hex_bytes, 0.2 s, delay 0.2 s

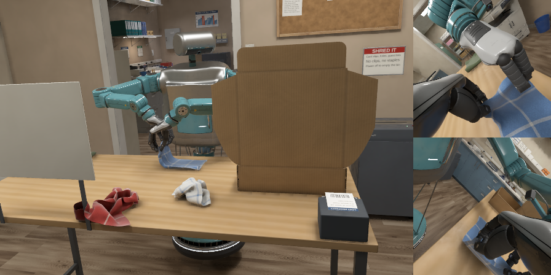R -221 445 1564, 3 100 -1, 97 -3 -22, 0, tips 16 41 123, 21 55 125, 4 57 124. L -239 445 1470, -8 100 2, 98 8 -15, 1, tips 16 -40 123, 21 -56 125, 4 -56 125. Base. Camera 536, -2 27 96, 100 7 0

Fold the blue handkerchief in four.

8068987BA8767FD804FFF8008008008008008008008008007F98A17B18608167FEFFF800800800800800800800800800800800800
